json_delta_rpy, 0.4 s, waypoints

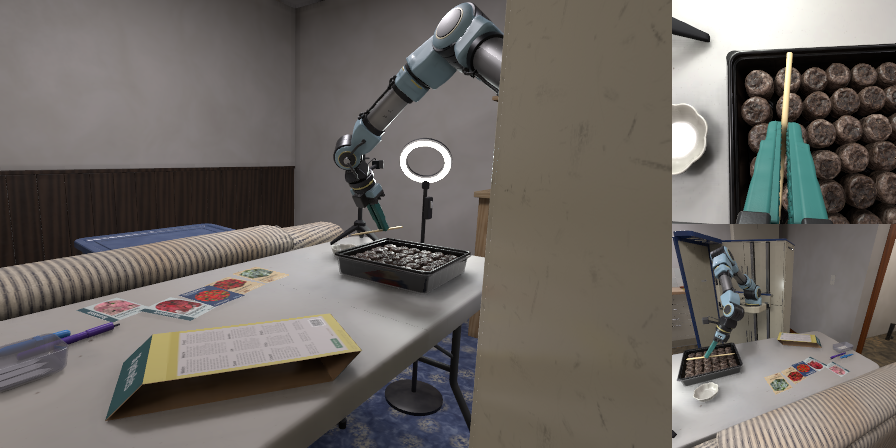R 274 -760 117, -46 -33 -82, -59 81 0, 5. Camera 525 333 313, -11 -98 -17, -99 11 2

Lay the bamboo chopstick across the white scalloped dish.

{"arm": {"position": {"x": 73.0, "y": -109.2, "z": -22.5}, "rotation": {"roll": -0.3, "pitch": -0.2, "yaw": -1.6}, "grip": 0.07}}
